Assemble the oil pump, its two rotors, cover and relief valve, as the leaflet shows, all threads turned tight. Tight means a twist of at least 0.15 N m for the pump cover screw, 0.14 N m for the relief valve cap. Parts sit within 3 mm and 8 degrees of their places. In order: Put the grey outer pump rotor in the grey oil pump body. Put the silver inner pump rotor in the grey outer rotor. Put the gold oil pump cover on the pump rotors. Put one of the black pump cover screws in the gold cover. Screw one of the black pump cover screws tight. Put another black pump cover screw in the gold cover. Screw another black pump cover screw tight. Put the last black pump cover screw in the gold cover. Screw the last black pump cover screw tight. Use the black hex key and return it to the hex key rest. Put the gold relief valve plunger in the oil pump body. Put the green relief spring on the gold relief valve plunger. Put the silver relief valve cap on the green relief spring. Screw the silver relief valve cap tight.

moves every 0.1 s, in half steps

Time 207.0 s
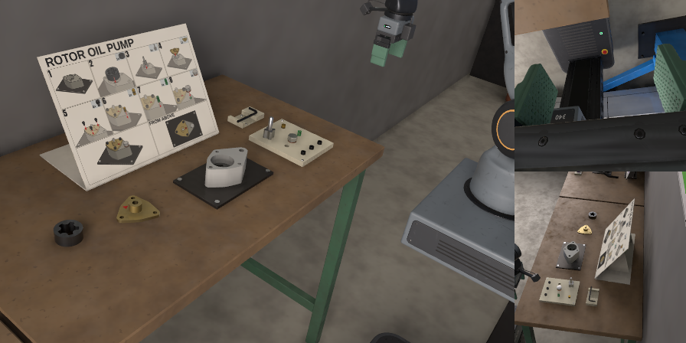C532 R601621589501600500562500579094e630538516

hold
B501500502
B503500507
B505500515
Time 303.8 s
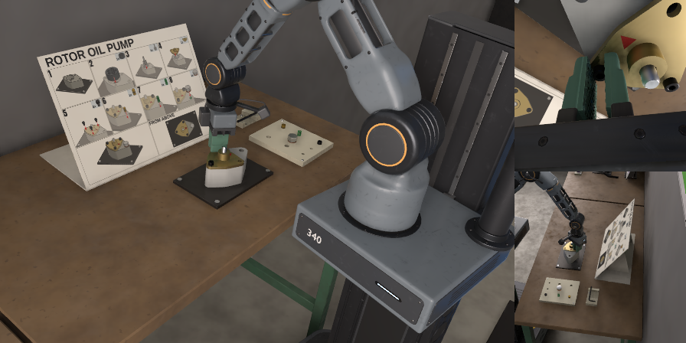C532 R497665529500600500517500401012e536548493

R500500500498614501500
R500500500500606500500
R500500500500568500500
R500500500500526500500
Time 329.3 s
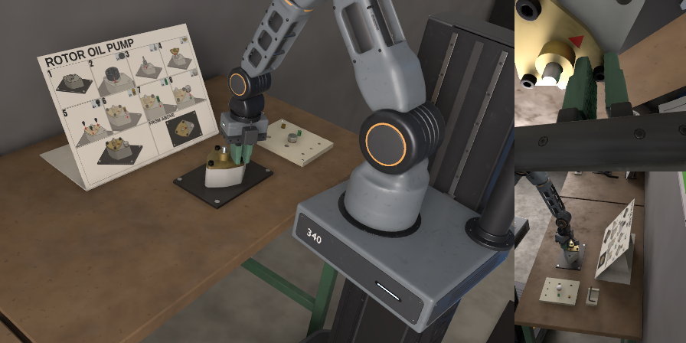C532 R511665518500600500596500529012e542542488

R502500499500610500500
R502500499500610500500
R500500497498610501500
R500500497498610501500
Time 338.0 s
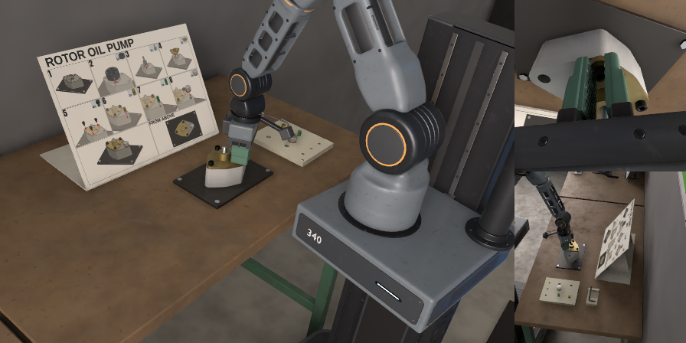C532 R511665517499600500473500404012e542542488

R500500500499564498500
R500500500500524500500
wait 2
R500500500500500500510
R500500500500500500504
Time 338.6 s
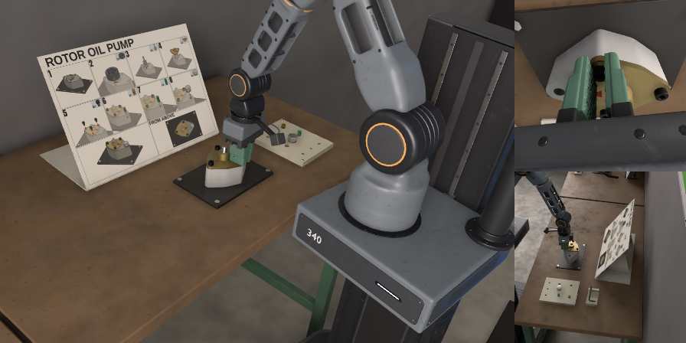C532 R511665517500600500447500415012e542542488

R500500500500492500500
R502500499500454500500
R503500500500414500500
R503500500500394500500
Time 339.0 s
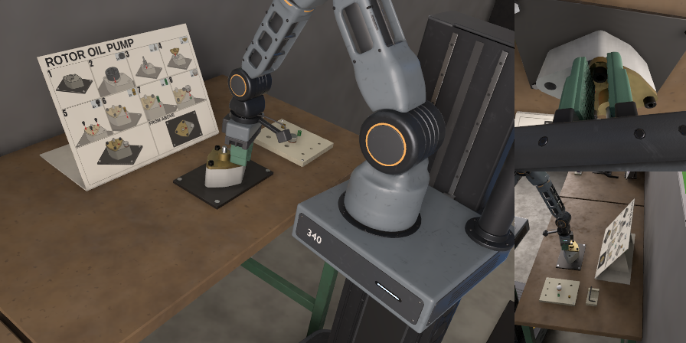C532 R511665517500600500476500403016e542542488

R501500502501390502500
R501500502501390502500
R498498501502390499500
R498500501502388499500
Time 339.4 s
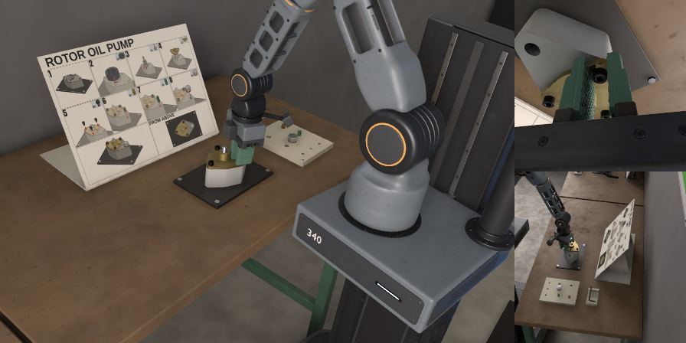C532 R511665518500600500545500411016e542542488

R497500500500388500500
R499500498500390500500
R497500497500390500500
R499500496502390499500
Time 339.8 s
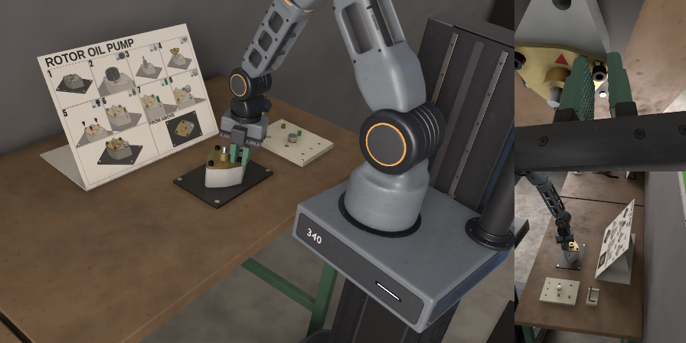C532 R511665517500600500598500482016e542542488

R500500497502390499500
R502500499500390500500
R503500500500388500500
R503500500500390500500
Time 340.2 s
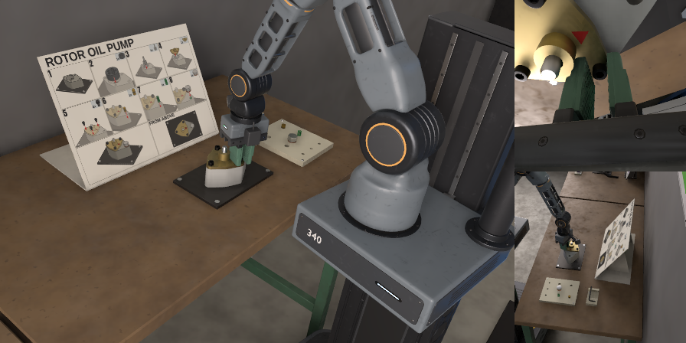C532 R511665517500600500581500559016e542542488

R503500500500390500500
R503500500500390500500
R501500502502390499500
R500500503502390499500
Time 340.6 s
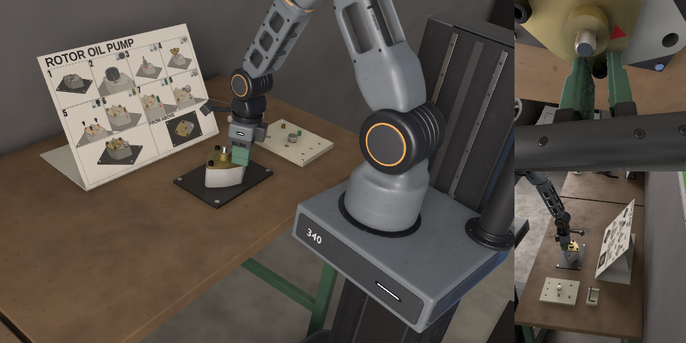C532 R512665517500600500513500599016e542542488

R500500503500390500500
R498500501500390500500
R498500501500388500500
R497500500500390500500
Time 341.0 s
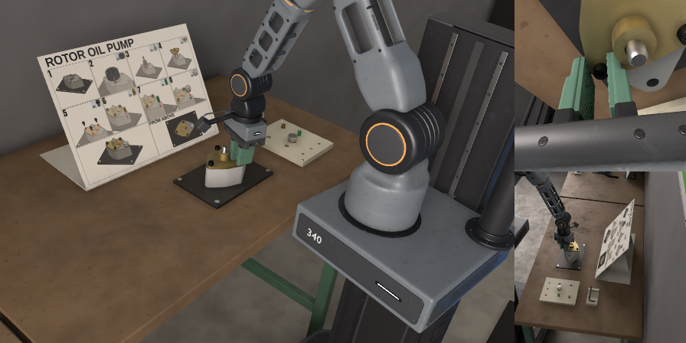C532 R511665518500600500437500577016e542542488

R497498500501390502500
R499498498503390500500
R499500498502390499500
R499500498500390500500
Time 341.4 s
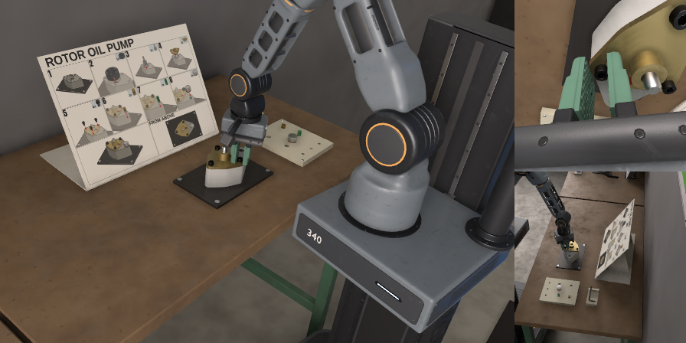C532 R511665517500600500402500518016e542542488

R500500500500398500500
R500500500500436500500
R500500500500476500500
hold
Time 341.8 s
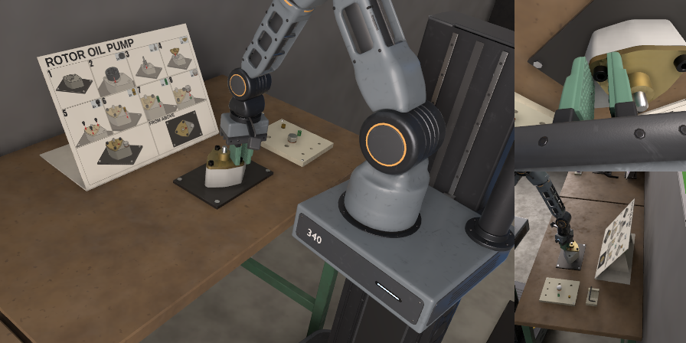C532 R511665517500600500409500460016e542542488

R500500500500500500484
hold
hold
hold
